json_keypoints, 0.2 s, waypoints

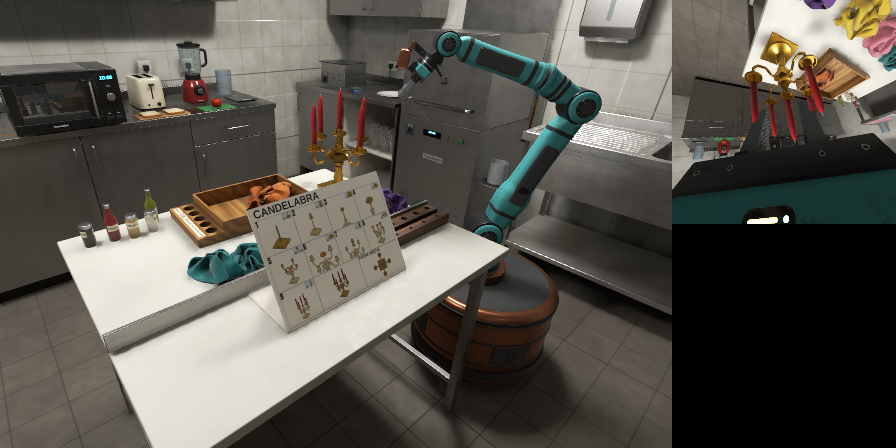R 398 225 405, 54 31 -78, -49 87 0, 40. Base. Camera -337 1586 663, 53 -70 -47, -79 -61 2
{"arm": {"points": [333.7, 188.0, 499.0, 412.9, 199.1, 404.7, 383.5, 251.1, 405.0]}, "base": [0.0, 0.0, 0.000]}

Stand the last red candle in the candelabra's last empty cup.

{"arm": {"points": [324.9, 178.7, 498.2, 406.8, 189.6, 406.2, 378.0, 241.9, 406.2]}, "base": [0.1, -0.1, 0.000]}
